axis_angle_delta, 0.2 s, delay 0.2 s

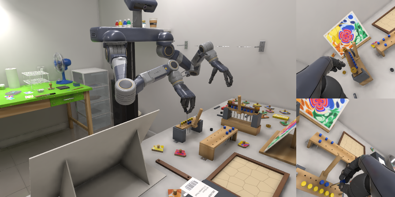R 450 -48 158, 0 0 -100, 99 -15 0, 3, tips 16 37 124, 24 54 125, 7 55 126, -10 43 56, -22 42 51. L 462 270 249, 0 0 -100, -100 0 0, 96, tips 15 12 123, 21 -106 124, 4 -106 125, -13 -107 122, -28 -104 102. Base. Camera 958 -848 509, -67 68 -29, 71 70 -1

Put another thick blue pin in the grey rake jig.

right position: -0.2 -0.1 -0.6; gripper: 0.0; thumb: -0.1 0.7 -0.2; index: -0.1 -0.2 -0.1; middle: -0.1 -0.6 -0.3; ring: 0.0 0.0 0.0; little: 0.0 0.0 0.0
left position: 0.0 0.0 0.0
base: 0.0 0.0 0.0
